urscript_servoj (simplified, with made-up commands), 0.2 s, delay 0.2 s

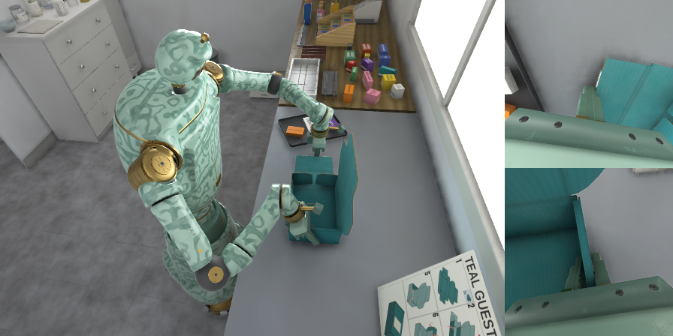R joints 53 37 -61 115 59 -110 89, 534 -175 25, 54 -7 -84, 9 -99 14, 17. L joints 69 42 -68 97 104 -113 91, 512 228 14, 0 0 -100, 7 -100 0, 0. Torso joints 266. Base. Camera 510 -737 927, -20 67 -72, 98 21 -7
right: servoj([0.9286, 0.6405, -1.0580, 2.0029, 1.0342, -1.9135, 1.5572])
right: rq_move(216)
left: servoj([1.2068, 0.7329, -1.1878, 1.6862, 1.8205, -1.9680, 1.5857])
left: rq_move(255)
set_torso([0.266])
set_base([0.000, 0.000, 0.0000])

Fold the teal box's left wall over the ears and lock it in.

right: servoj([0.9234, 0.6371, -1.0679, 2.0055, 1.0010, -1.9118, 1.5614])
right: rq_move(221)
left: servoj([1.3090, 0.7161, -1.1955, 1.7297, 1.9586, -2.0789, 1.7092])
set_torso([0.264])
set_base([0.000, 0.000, -0.0006])
